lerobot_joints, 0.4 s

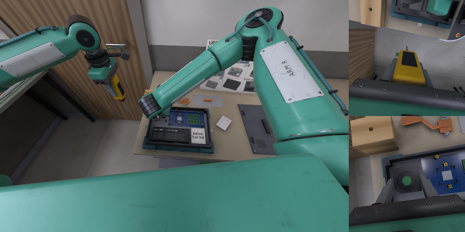R joints 103 5 -118 115 -117 76 -53, 498 30 69, 49 -8 -87, -17 -98 0, 57. L joints 93 47 -80 113 97 -99 -33, 524 202 227, 0 -2 -100, -99 16 0, 42. Torso joints 601. Base. Camera 127 -6 573, 56 -6 -83, -10 -99 0
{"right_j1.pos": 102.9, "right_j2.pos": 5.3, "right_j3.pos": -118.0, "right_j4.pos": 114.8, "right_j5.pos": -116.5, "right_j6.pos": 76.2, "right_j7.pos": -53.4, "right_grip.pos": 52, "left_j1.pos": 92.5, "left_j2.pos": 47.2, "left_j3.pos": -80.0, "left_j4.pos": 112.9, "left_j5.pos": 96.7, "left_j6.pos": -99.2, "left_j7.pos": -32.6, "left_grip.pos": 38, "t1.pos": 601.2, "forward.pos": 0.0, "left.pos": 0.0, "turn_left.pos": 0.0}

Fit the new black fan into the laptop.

{"right_j1.pos": 100.1, "right_j2.pos": 4.3, "right_j3.pos": -120.3, "right_j4.pos": 113.4, "right_j5.pos": -119.9, "right_j6.pos": 75.5, "right_j7.pos": -51.8, "right_grip.pos": 43, "left_j1.pos": 92.6, "left_j2.pos": 47.2, "left_j3.pos": -79.9, "left_j4.pos": 112.9, "left_j5.pos": 96.8, "left_j6.pos": -99.3, "left_j7.pos": -32.6, "left_grip.pos": 29, "t1.pos": 601.4, "forward.pos": 0.0, "left.pos": 0.0, "turn_left.pos": 0.0}
